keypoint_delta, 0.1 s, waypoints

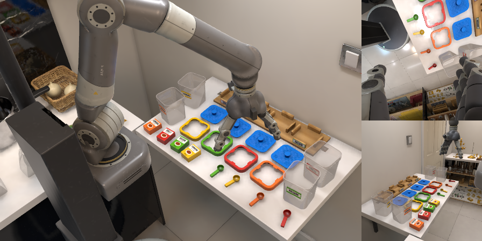R 104 888 874, 1 100 -3, 95 0 30, 152, tips 0 -92 176, 30 90 178, 0 90 178, -30 90 178. Camera 1193, -8 67 74, 99 11 0

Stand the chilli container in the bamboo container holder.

R492502521520499462484500539t500500500i500500500m500500500r500500500
